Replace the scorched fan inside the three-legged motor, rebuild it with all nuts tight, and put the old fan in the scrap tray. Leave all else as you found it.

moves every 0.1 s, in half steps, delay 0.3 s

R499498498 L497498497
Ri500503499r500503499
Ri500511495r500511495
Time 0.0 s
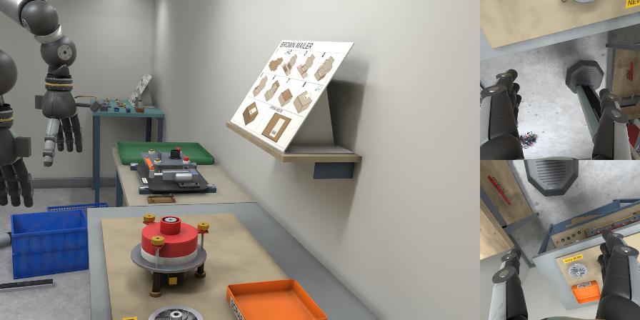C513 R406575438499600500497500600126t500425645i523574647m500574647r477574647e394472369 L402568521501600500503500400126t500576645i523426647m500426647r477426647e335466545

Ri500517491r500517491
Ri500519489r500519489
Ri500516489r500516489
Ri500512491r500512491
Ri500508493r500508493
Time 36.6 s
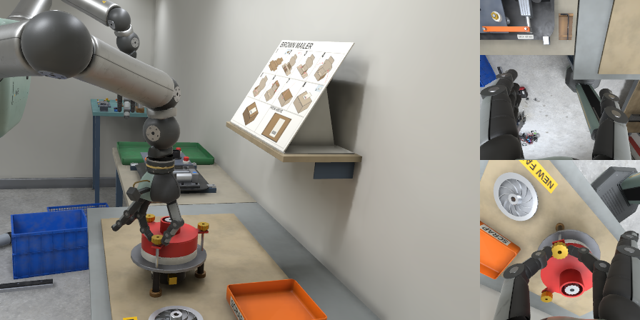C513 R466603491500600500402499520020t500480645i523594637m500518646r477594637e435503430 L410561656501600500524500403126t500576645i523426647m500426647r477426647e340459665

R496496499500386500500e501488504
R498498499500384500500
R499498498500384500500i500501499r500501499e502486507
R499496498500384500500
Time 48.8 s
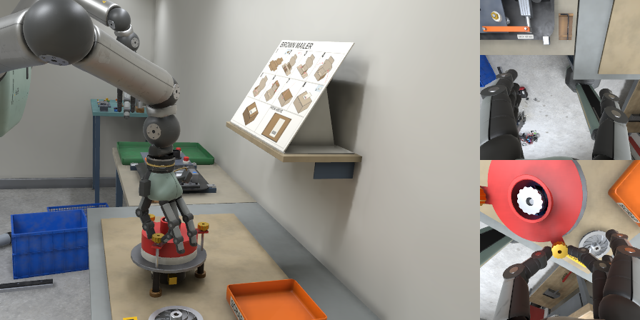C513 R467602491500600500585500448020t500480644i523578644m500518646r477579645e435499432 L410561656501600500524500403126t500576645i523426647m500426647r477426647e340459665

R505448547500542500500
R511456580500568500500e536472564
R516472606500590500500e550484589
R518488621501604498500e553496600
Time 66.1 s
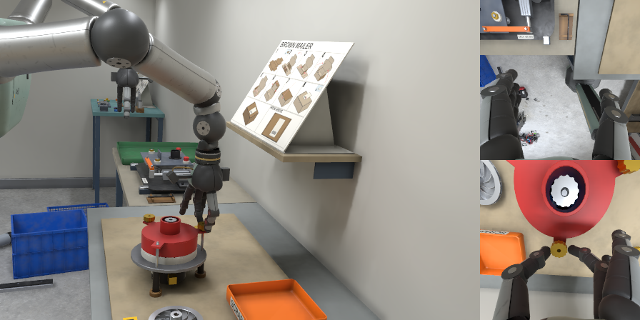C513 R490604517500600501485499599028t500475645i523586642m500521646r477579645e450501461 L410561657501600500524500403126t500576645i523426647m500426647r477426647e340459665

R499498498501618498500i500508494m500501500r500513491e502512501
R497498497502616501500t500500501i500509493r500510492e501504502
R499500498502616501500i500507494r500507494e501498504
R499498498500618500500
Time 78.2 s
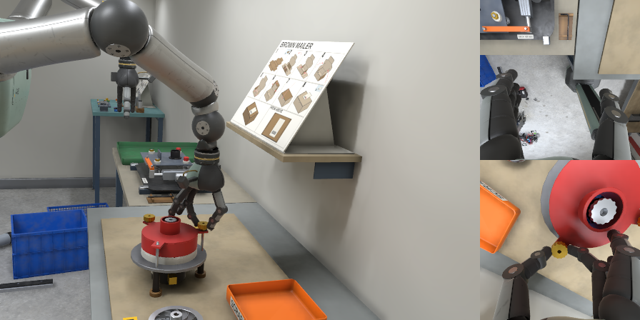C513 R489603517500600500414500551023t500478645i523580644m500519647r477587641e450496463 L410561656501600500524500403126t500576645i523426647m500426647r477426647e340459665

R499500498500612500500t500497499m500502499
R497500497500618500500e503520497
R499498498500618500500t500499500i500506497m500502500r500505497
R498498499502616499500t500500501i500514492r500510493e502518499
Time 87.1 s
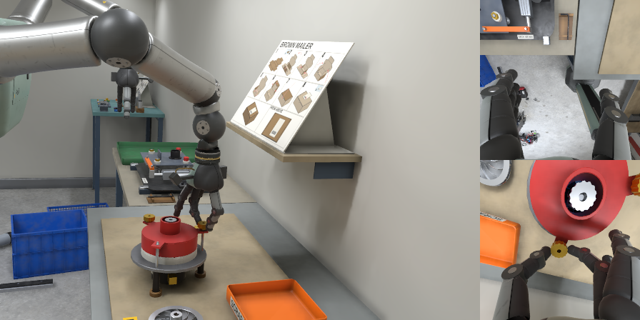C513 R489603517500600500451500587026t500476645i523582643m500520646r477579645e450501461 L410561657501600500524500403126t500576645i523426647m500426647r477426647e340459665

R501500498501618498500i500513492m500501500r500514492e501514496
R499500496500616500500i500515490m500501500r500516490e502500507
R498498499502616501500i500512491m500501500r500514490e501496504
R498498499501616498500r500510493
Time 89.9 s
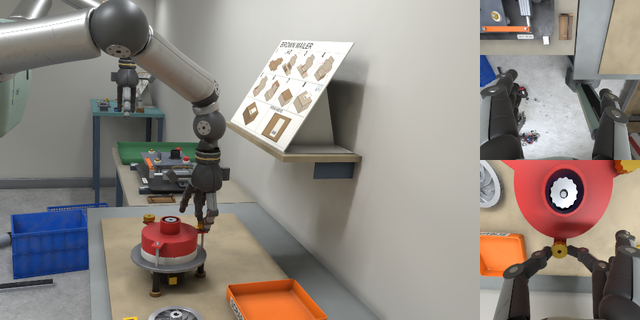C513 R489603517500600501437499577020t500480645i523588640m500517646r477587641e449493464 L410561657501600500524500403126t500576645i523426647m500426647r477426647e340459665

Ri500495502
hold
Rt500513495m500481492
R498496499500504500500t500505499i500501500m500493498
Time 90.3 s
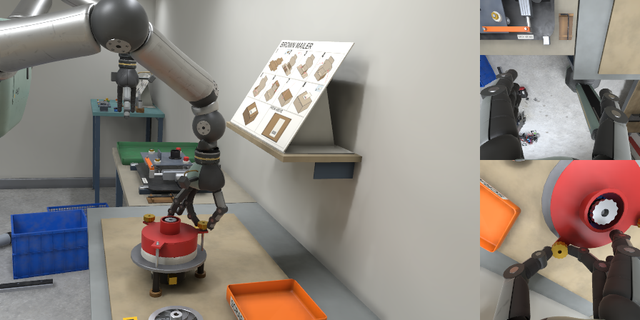C513 R489603517500600500411500545020t500480645i523582643m500517646r477585642e449493464 L410561657501600500524500403126t500576645i523426647m500426647r477426647e340459665

R498498499500508500500t500499500i500503499m500500501e503514497
R498498499500520500500m500501500e503524488
R499498498500534500500
R499498498500566500500t500500499m500501499
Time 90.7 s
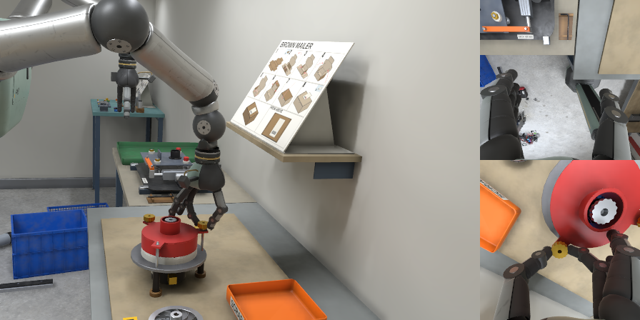C513 R489603517500600500412500548022t500479645i523581644m500519647r477585642e449494464 L410561657501600500524500403126t500576645i523426647m500426647r477426647e340459665

R497500497501598498500t500498499m500502499
R499500498501614498500t500497500
R499500498502616501500e502514499
R499498498502616501500t500499500i500504498r500503498
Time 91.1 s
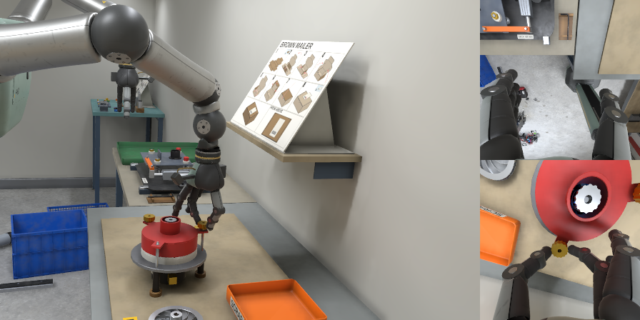C513 R489603517500600500444500583025t500477645i523582644m500520646r477585642e450499461 L410561657501600500524500403126t500576645i523426647m500426647r477426647e340459665

R498498499500618500500i500512493r500509494
R499500498500616500500i500513492m500501501r500510493e502520499
R499498498500616500500i500512491r500510493e502512501
R499498498502616499500i500510492r500509493e501498504
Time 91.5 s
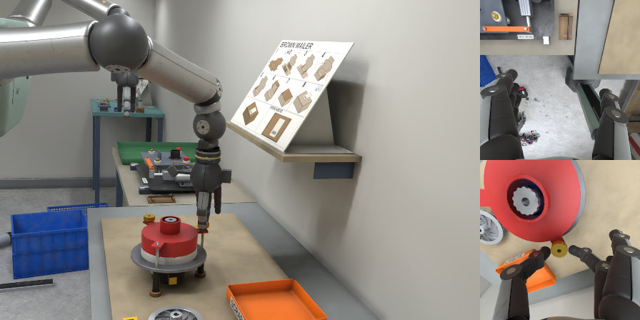C513 R489603517500600500539500592028t500475645i523589640m500522646r477590639e450504460 L410561657501600500524500403126t500576645i523426647m500426647r477426647e340459665

R499498498502616499500i500508494r500507494e501496504
R497498497502616501500
R497498497500610500500r500503497
R499500498500572500500r500504496
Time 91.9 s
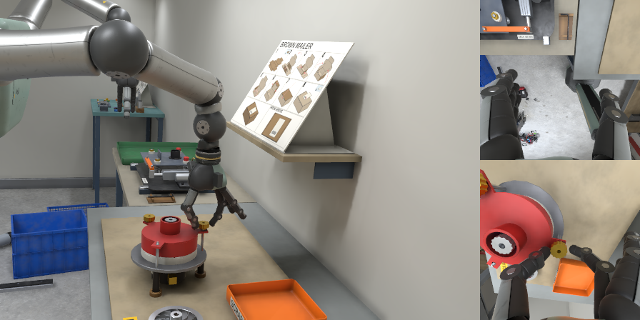C513 R490603517500600500592500539029t500475645i523600631m500523647r477600632e450504460 L410561657501600500524500403126t500576645i523426647m500426647r477426647e340459665

R500498500500528500500r500504496
Rr500503498
R496498499
Rt500501500i500500499m500498500r500503497
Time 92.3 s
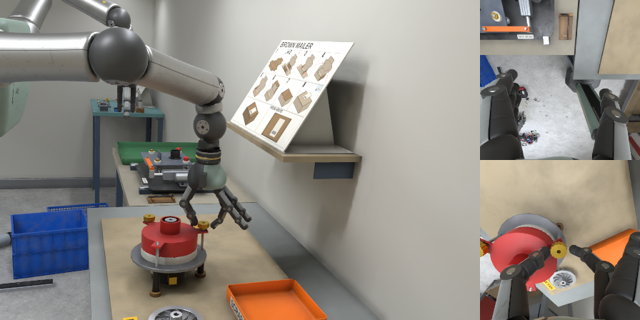C513 R490603517499600500599501485030t500475645i523602630m500523647r477599632e450507459 L410561657501600500524500403126t500576645i523426647m500426647r477426647e340459665

R497500497501496498500t500504500m500495500
R499500498501492498500i500501499m500495500
R499500498500484500500t500504500m500495500e502492509
R497498497500472500500t500501500m500497499
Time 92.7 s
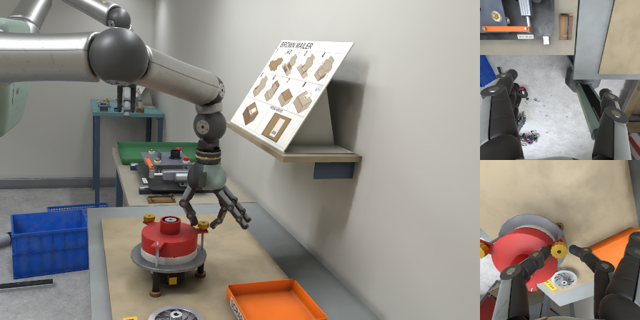C513 R490603517500600500599500487027t500476645i523601630m500521647r477602630e450507458 L410561657501600500524500403126t500576645i523426647m500426647r477426647e340459665

R496498499500440500500t500507497i500496503m500488495r500496503
R498500499500404500500t500513495i500494505m500479491r500494505
R498498501500386500500t500515494i500494505m500476489r500494505e501478513
R496498501500380500500t500515495i500494505m500477490r500494505
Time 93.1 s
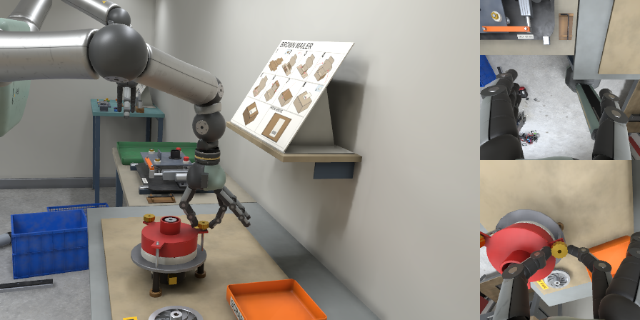C513 R490603516500600500598500522021t500479644i523601631m500518646r477600631e450505459 L410561657501600500524500403126t500576645i523426647m500426647r477426647e340459665

R496498499498382499500i500494505r500494505
R496496499498380499500i500493505r500493505e500474516
R496496499499382502500i500493504r500493504
R496496499499382502500i500493504r500493504
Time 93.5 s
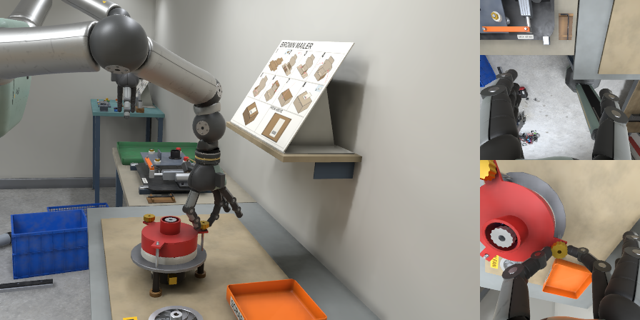C513 R490603517500600500554500584020t500480644i523595636m500517646r477594636e450501460 L410561657501600500524500403126t500576645i523426647m500426647r477426647e340459665

R494496498500382500500i500493504r500493504e498472516
R495494496500382500500i500493504r500493504
R495494496498384499500i500493504r500493504e500490508
R495494496498390499500
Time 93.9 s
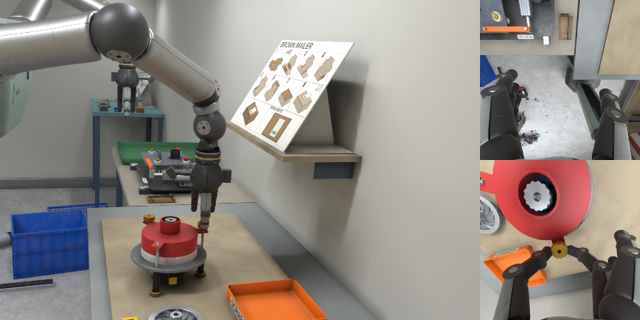C513 R489603517500600501468499595020t500479644i523586641m500517646r477586641e449495463 L410561657501600500524500403126t500576645i523426647m500426647r477426647e340459665

R497494497500426500500t500515494i500496502
hold
hold
R497496497501500498500
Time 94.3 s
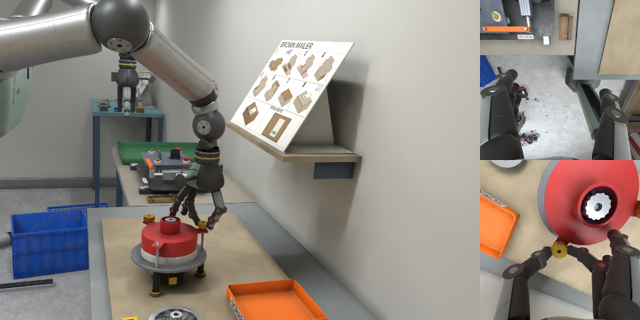C513 R489603517500600500412499547020t500479645i523579645m500517646r477579645e449492464 L410561657501600500524500403126t500576645i523426647m500426647r477426647e340459665

hold
hold
hold
R497494497
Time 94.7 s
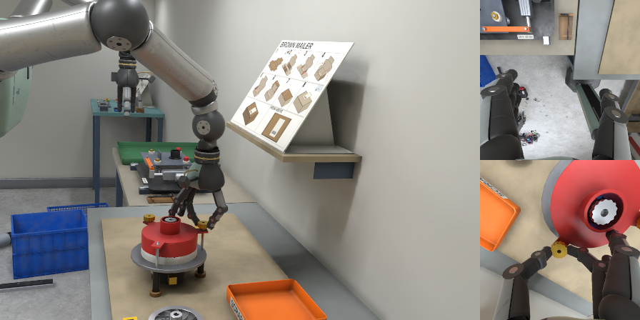C513 R489603517500600501411500545020t500479645i523578645m500517646r477579645e449492464 L410561657501600500524500403126t500576645i523426647m500426647r477426647e340459665

R497492497e502506501
R497490497e502512499
Re502512499
R497498497500500500500e502502507
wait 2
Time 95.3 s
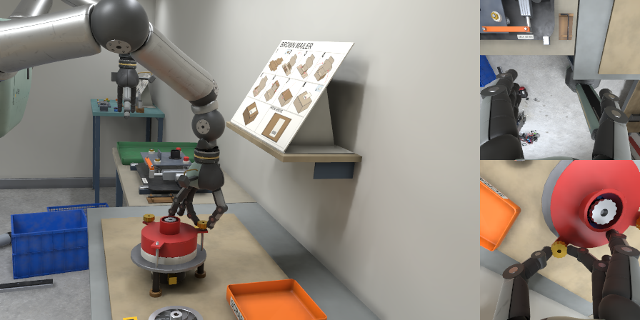C513 R489603517500600500411500545020t500479645i523578645m500517646r477579645e449494463 L410561657501600500524500403126t500576645i523426647m500426647r477426647e339459665

R497496497
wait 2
R497496497500506500500t500513495m500481492
R497496495498512499500t500506498m500492497e503514497
R497496495498522499500t500499500m500500501
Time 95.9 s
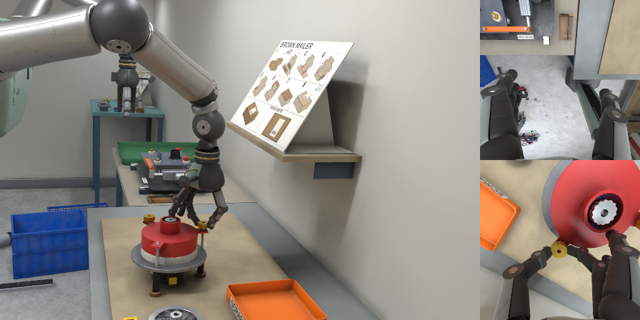C513 R489603517500600500410500544020t500479645i523578645m500517646r477579645e449493464 L410561657501600500524500403126t500576645i523426647m500426647r477426647e339459665

R499496496500538500500m500501500
R499498498501570498500t500499500
R498500499501600498500t500499500m500500499
R500500500502614501500t500497500m500501499
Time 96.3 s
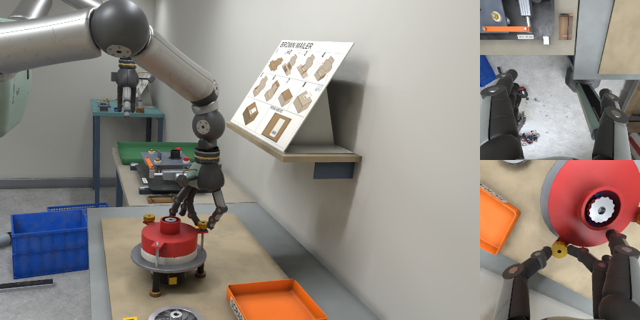C513 R489603517500600500417500556023t500478645i523578645m500519647r477579645e450496463 L410561657501600500524500403126t500576645i523426647m500426647r477426647e340459665

R501500498502616501500t500497500e504518501
R501500498501616498500
R499498498501616498500t500500499
R497498497502614501500t500501500i500508496m500502500r500508496e502518499
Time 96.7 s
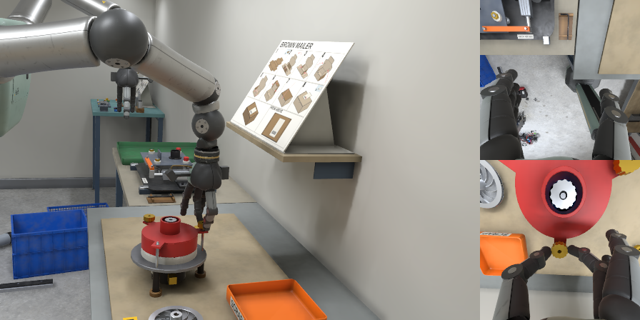C513 R489603517500600500477500597026t500476645i523578645m500520646r477579645e450501461 L410561657501600500524500403126t500576645i523426647m500426647r477426647e340459665

R497498497502616501500i500513493r500512493e501506502
R499498498501618498500i500514492r500513492e501498504
R499500498501618498500i500513491r500512492e502502507
R498498499501618498500i500511492r500512491
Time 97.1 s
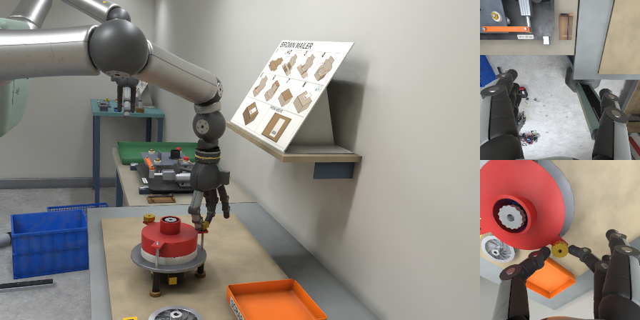C513 R489603516500600500560500580028t500475644i523582643m500522646r477583643e450504459 L410561657501600500524500403126t500576645i523426647m500426647r477426647e340459665

R499498498502610501500i500509493r500509493
R499500498502568501500
R499500498500524500500r500503497
Ri500501499r500501499
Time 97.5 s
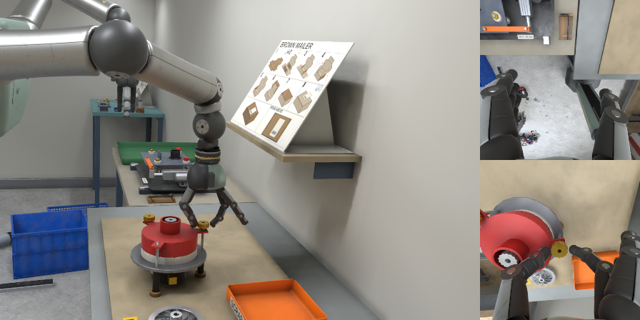C513 R489603517500600500600500505029t500476645i523598633m500523646r477598633e450506459 L410561657501600500524500403126t500576645i523426647m500426647r477426647e340459665

Ri500501499r500501499
Rt500501500m500499500
R498498499500496500500t500505500m500496500
R498498499500490500500
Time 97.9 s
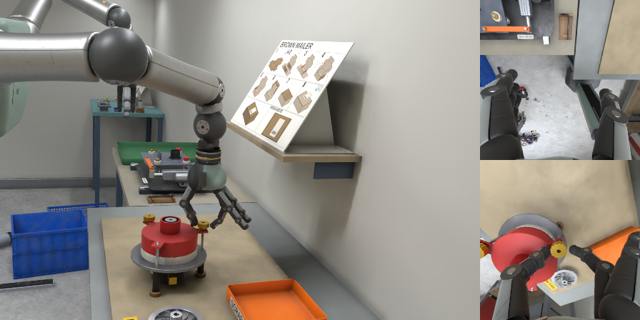C513 R490603516500600500599500485029t500476645i523601630m500523646r477600631e450507459 L410561657501600500524500403126t500576645i523426647m500426647r477426647e340459665

R498498499501482498500t500499500m500496500
R498498499501470498500t500499500m500496500
R498500499500436500500t500501500m500498500e501484511
R498500499499400502500t500508498i500501499m500492497r500501499
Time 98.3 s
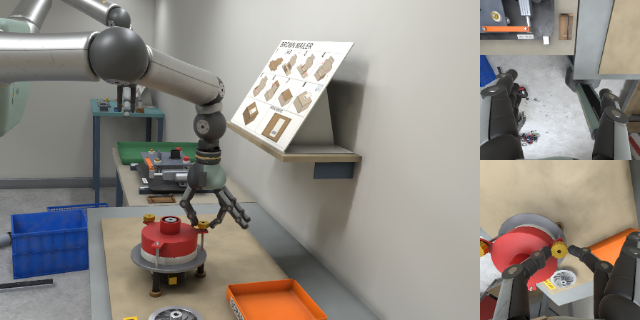C513 R490603517500600500600500490024t500478645i523601631m500520646r477601631e450507459 L410561657501600500524500403126t500576645i523426647m500426647r477426647e340459665

R498498499499386502500t500514496i500498502m500483493r500498502
R496498499500384500500t500517494i500494505m500477490r500494505e501480513
R496496499500382500500i500493506r500492506
R496496499500382500500t500516493i500493506m500477490r500492506e500474516
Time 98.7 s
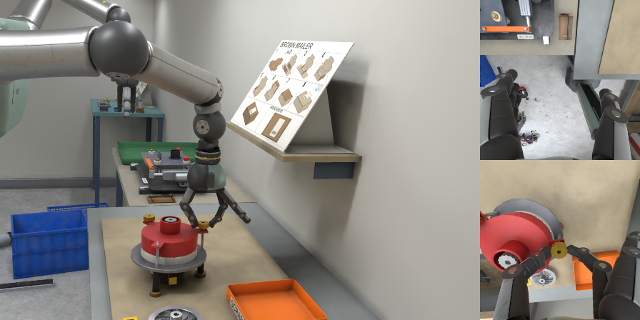C513 R490603517500600500589500545022t500478645i523600631m500518646r477601631e450503460 L410561657501600500524500403126t500576645i523426647m500426647r477426647e340459665

R498496499500384500500t500516494i500494504r500494504
R498494499500380500500i500496503r500493504
R498494499498380499500i500496503r500494504e499474518
R496494499498382499500i500496503r500494504
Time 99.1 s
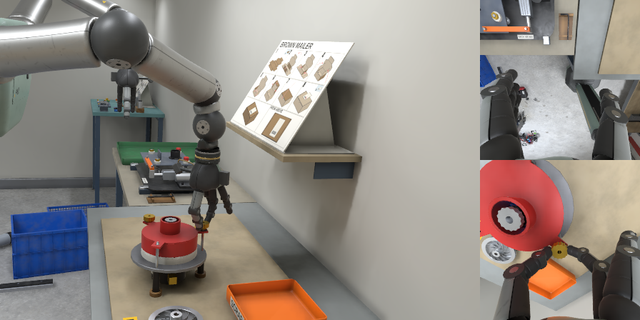C513 R489603517500600500522500598020t500480645i523592638m500517646r477592638e450498462 L410561657501600500524500403126t500576645i523426647m500426647r477426647e340459665

R496494499500384500500i500499501r500495503e499488510
R498494499500390500500r500498501
R497496497500428500500
R499498498r500499500
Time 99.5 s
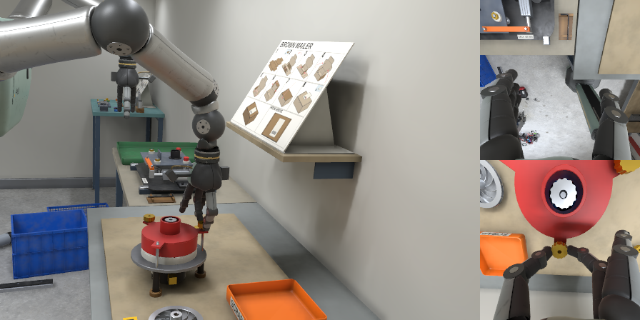C513 R489603517500600500438500578020t500480645i523588641m500517646r477585642e449493464 L410561657501600500524500403126t500576645i523426647m500426647r477426647e340459665

hold
hold
R497488497498500499500r500497501
R496474501e501502498
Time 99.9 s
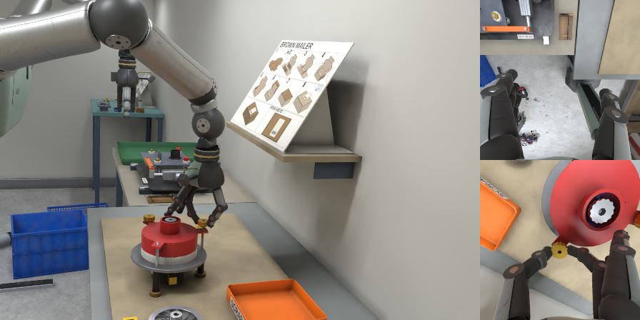C513 R489602517500600500411500546020t500480645i523588641m500517646r477582643e449492465 L410561657501600500524500403126t500576645i523426647m500426647r477426647e340459665

R491456518500508500500r500497501e500500500
R484452541502520501500
R475474576500536500500
R466506607500548500500
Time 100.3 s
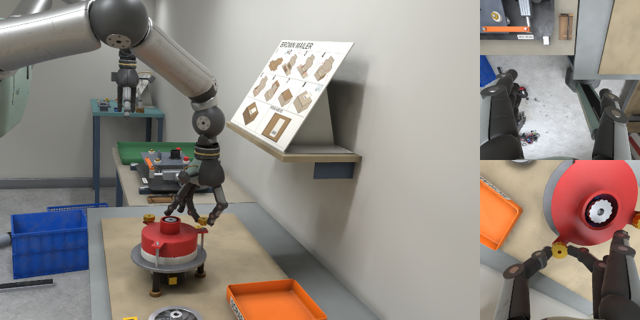C513 R489599517500600499411501546020t500480645i523588641m500517646r477579644e449492464 L410561657501600500524500403126t500576645i523426647m500426647r477426647e340459665

R463534618500552500500
R464546614500550500500
R463556610501550498500e511552601
R464560608502550499500e503552601
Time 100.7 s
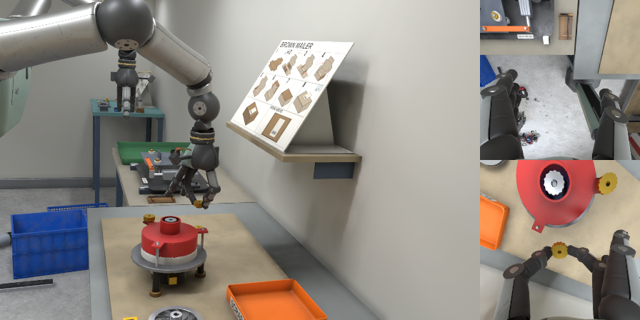C513 R483596536500600500428500570020t500480645i523588641m500517646r477578645e452495478 L410561656501600500524500403126t500576645i523426647m500426647r477426647e340459665

R465562602502548499500
R465566602502548499500
R468570599502546499500
R470570593501542498500
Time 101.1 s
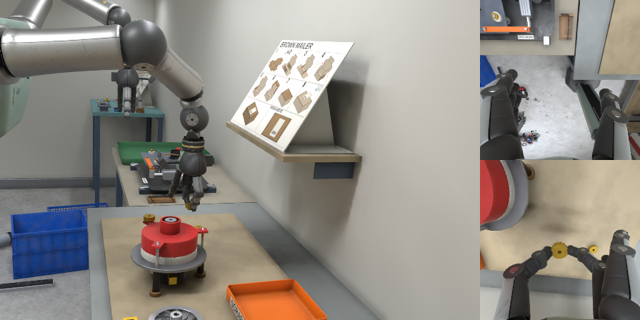C513 R475611564500600499463501593020t500480645i523588641m500517646r477578645e453507500 L410561657501600500524500403126t500576645i523426647m500426647r477426647e340459665

R475566574501534498500
R479558552502526499500
R491544524502514499500
R497532503
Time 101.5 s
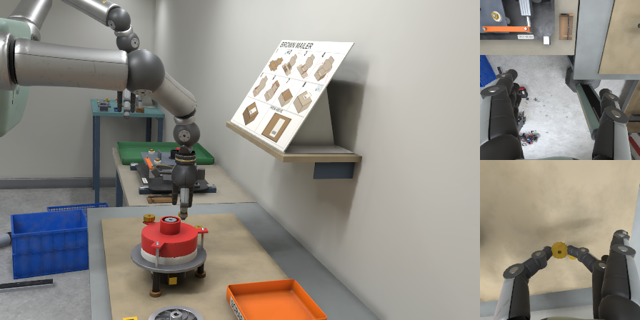C513 R469624582500600499491501600020t500480645i523588641m500517646r477578645e447522521 L410561657501600500524500403126t500576645i523426647m500426647r477426647e340459665

R499520496
R499510496
hold
hold
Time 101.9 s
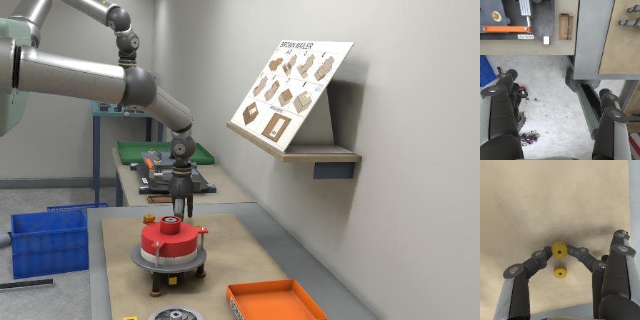C513 R467634588500600500500500600020t500480645i523588641m500517646r477578645e444529525 L410561657501600500524500403126t500576645i523426647m500426647r477426647e340459665

hold
hold
Rt500512496m500483494
R499498498t500504499i500501500m500494499
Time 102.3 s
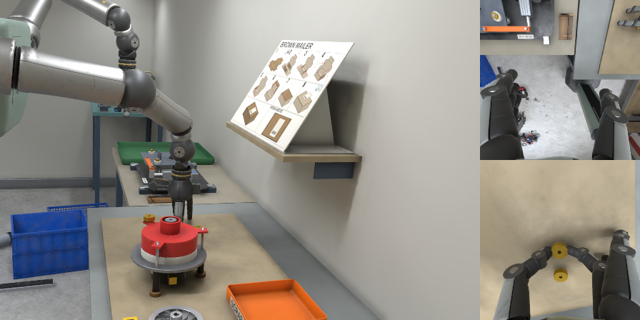C513 R467635588500600500500500600020t500480645i523588641m500517646r477578645e444529525 L410561657501600500524500403126t500576645i523426647m500426647r477426647e340459665

Rt500499500m500500501
R497498497m500500499
R497496497t500499500i500500501m500500499
R499490498m500501499
R499472498t500497500i500499500m500502500
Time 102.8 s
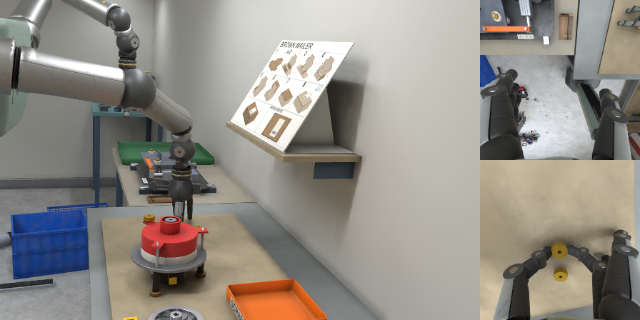C513 R467634588500600500500500600023t500478645i523588641m500518647r477578645e444529525 L410561657501600500524500403126t500576645i523426647m500426647r477426647e340459665

R496450491500502500500t500494500i500504497m500506500r500508496e510464493
R493440467500514500500i500510493r500516491
R488438440500530500500t500497500i500510493r500516490
R486436417502542501500i500512491r500515490e538454409
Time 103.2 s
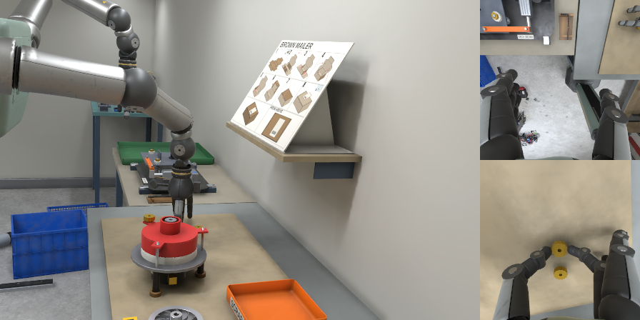C513 R467630588500600500500500600026t500476645i523585642m500520646r477578645e445524523 L410561657501600500524500403126t500576645i523426647m500426647r477426647e340459665

R482436401502548501500i500508493e529436402 Le506500500
R479440397499552502500i500506495r500507495e522440400
R478440394499554502500i500504496e511444401
R478444394500554500500i500504496e503448401
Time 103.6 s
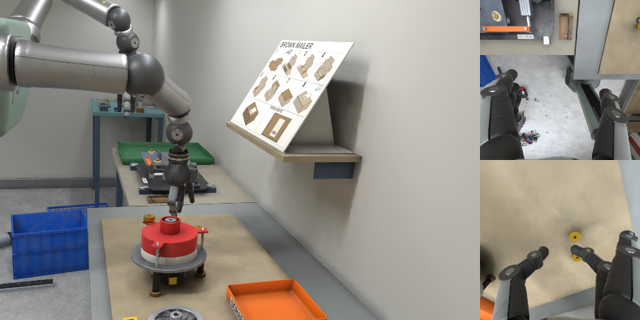C513 R465617574501600500524500597035t500472645i523597634m500525646r477598633e453513504 L410561657501600500524500403126t500576645i523426647m500426647r477426647e340459665

R476450392499554502500i500504496m500501501r500502498e496462397
R478452392499554502500i500502498r500502498e487456399
R480458395499554502500e480458401
R481468405499548502500e479476411
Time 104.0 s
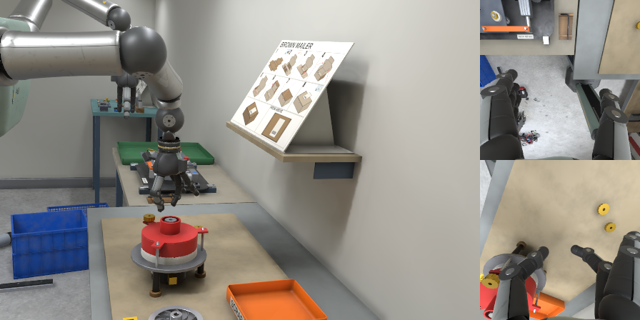C513 R460604551501600500561499579035t500472645i523599633m500525646r477601631e454502480 L410561657501600500524500403126t500576645i523426647m500426647r477426647e340459665

R485482421500540500500i500502498e481494428
R489502449500526500500
R495514474499514502500
R496514491
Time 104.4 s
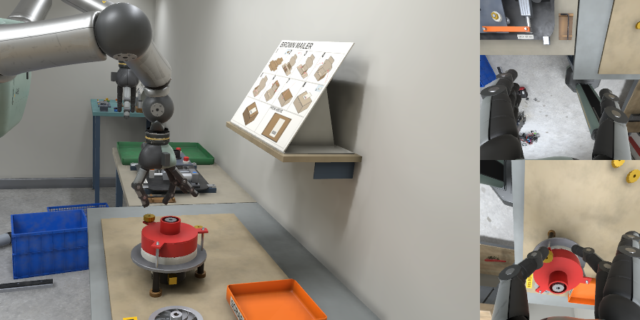C513 R456596528500600500587499548036t500472645i523597634m500526647r477601631e449496460 L410561656501600500524500403126t500576645i523426647m500426647r477426647e340459665

R499504498
hold
hold
Ri500504497
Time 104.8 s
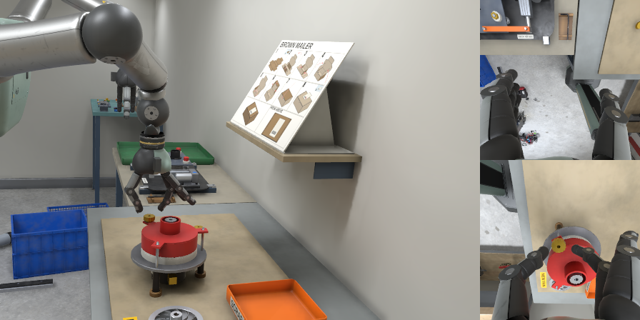C513 R456599525500600500590500543036t500472645i523596635m500526647r477601631e448498457 L410561657501600500524500403126t500576645i523426647m500426647r477426647e340459665

hold
hold
R500512494t500502500i500505496m500497500r500502498
R498522491500498500500t500504499m500495499
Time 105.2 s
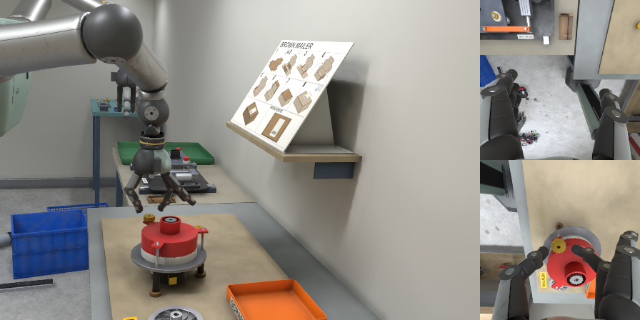C513 R455598525500600500590500543036t500472645i523597634m500526647r477601631e448498457 L410561657501600500524500403126t500576645i523426647m500426647r477426647e340459665

R498522491t500509497i500501499m500487496r500499500
R499516496t500501500i500503498m500499500r500503497
R499510498
R497506497i500502498m500506501r500504496
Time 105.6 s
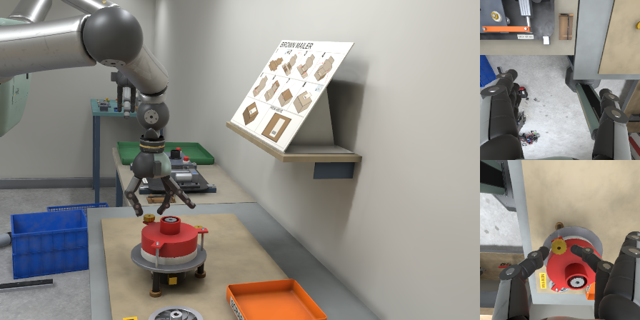C513 R456602524499600500590501544031t500475645i523600631m500523646r477600631e449500457 L410561657501600500524500403126t500576645i523426647m500426647r477426647e340459665

Rm500503501r500504496
R498500499m500501500
Rr500504496
hold
